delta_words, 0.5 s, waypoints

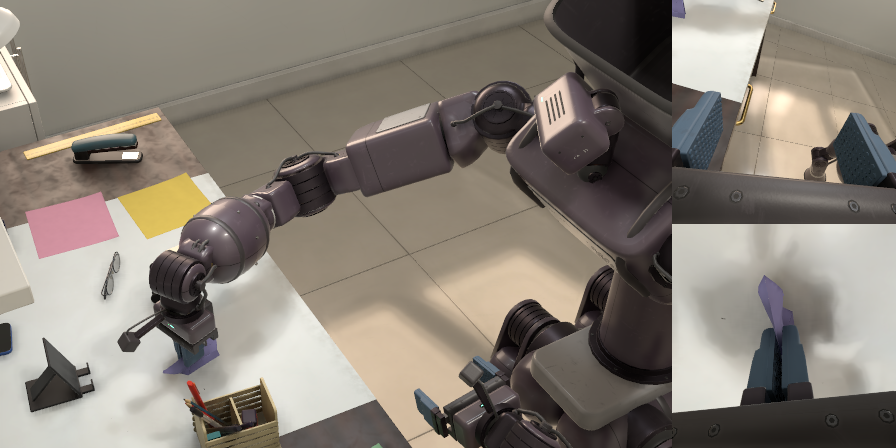R -249 1164 1066, 1 100 0, -75 1 66, 3. L 163 1063 906, -48 22 85, 86 -11 51, 94. Camera 1198, 0 64 77, 100 1 0

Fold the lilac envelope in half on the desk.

R right 4 up 4 away 3 tipnear 4 cw 2 tipright 3 open 4 L right 0
